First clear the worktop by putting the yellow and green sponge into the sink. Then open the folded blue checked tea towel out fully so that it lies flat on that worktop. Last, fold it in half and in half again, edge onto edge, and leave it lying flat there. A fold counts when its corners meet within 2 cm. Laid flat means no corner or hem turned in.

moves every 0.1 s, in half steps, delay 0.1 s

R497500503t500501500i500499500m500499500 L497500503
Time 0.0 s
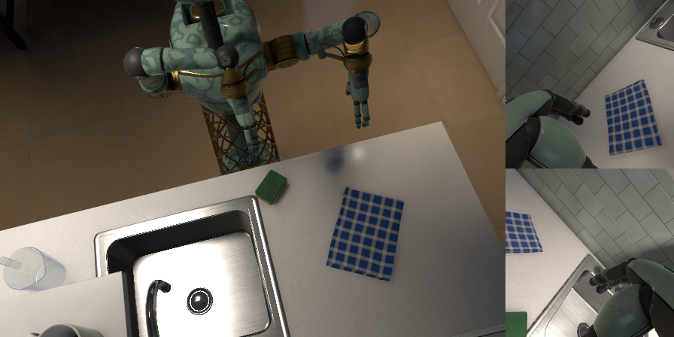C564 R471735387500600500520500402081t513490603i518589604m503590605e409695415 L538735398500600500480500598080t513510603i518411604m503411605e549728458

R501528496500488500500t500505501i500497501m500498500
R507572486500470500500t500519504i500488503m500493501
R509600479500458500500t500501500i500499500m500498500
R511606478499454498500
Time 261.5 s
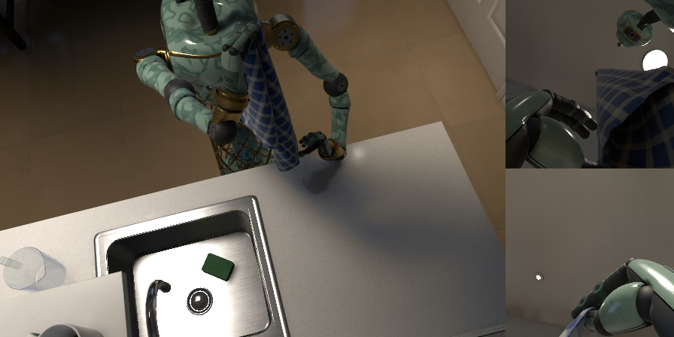C564 R483647390555479581488402483000t509536604i518537604m502542607e433701396 L502767388420464451469593481041t513488605i518434605m504434605e531767440

L486480502
L490476503
L495476503
L499480504
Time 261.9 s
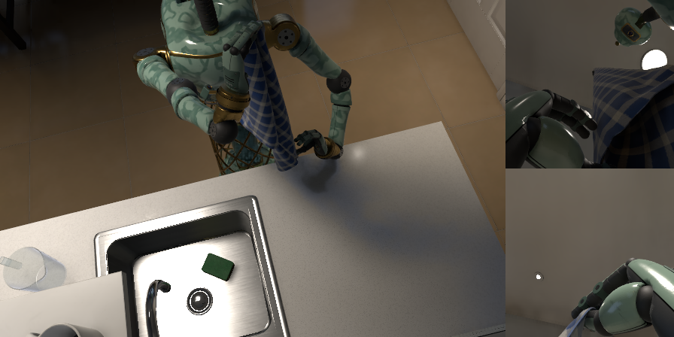C564 R483647390555479581488402483000t509536604i518537604m502542607e434701397 L500762387420464451469593481041t513488605i518434605m504434605e533766442

L501484504
hold
hold
hold
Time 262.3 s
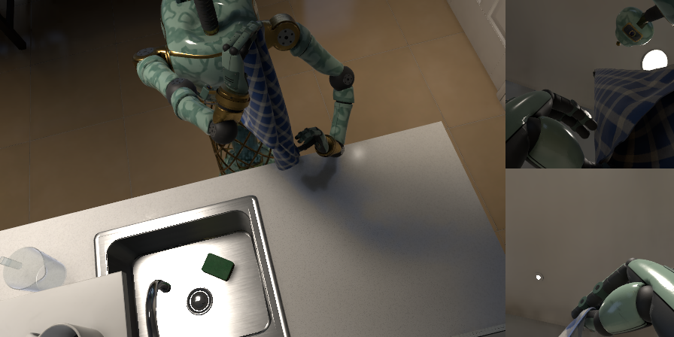C564 R483647390555479581488402483000t509536604i518537604m502542607e434701397 L500760388420464451470593481041t513488605i518434605m504434605e535764443

hold
hold
hold
L499500502
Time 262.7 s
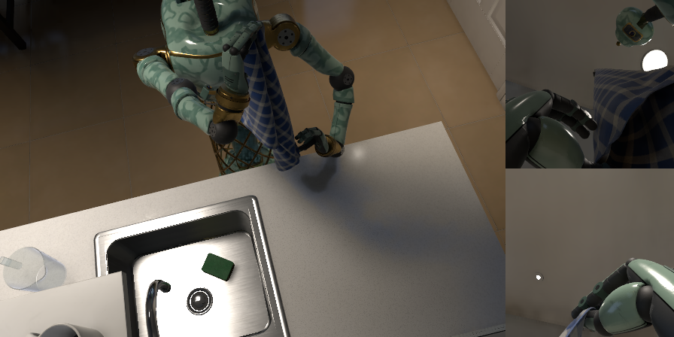C564 R483647390555479581488402483000t509536604i518537604m502542607e434701397 L500760388420464451470593481041t513488605i518434605m504434605e535764443

hold
hold
hold
hold
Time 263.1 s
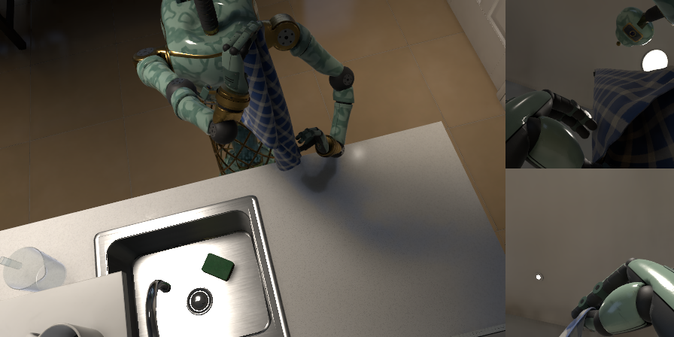C564 R483647390555479581488402483000t509536604i518537604m502542607e434701397 L500760388420464451470593481041t513488605i518434605m504434605e535764443

hold
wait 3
L495500503t500495500i500503500m500504500
L494504502t500493500i500505500m500505500
L494506502i500505500m500505500
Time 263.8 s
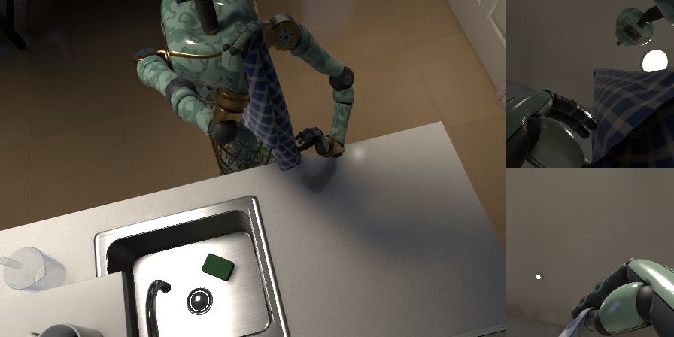C564 R483647390555479581488402483000t509536604i518537604m502542607e434701397 L500760388420464451470593481040t513487605i518434605m504434605e535764443

L494506502t500495500i500505500m500505500
L494506500t500495500i500505500m500505500
L494504500t500495500i500505500m500505500
L494504502t500495500i500505500m500505500
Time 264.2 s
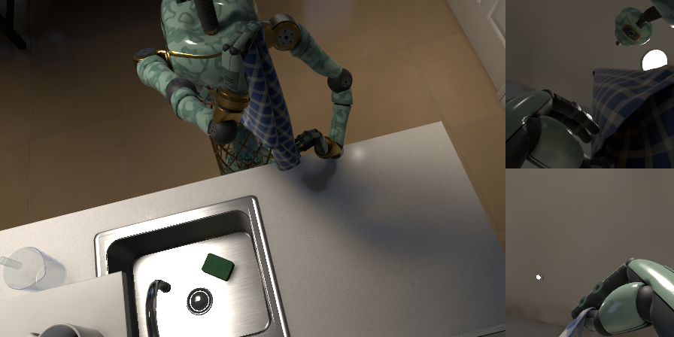C564 R483647390555479581488402483000t509536604i518537604m502542607e434701397 L500762387420464451469593481026t513480605i518441605m504441605e534765442

L496506501t500495500i500505500m500505500
L496506501t500495500i500505500m500505500
L494504502t500495500i500505500m500505500
Lt500495500i500505500m500505500
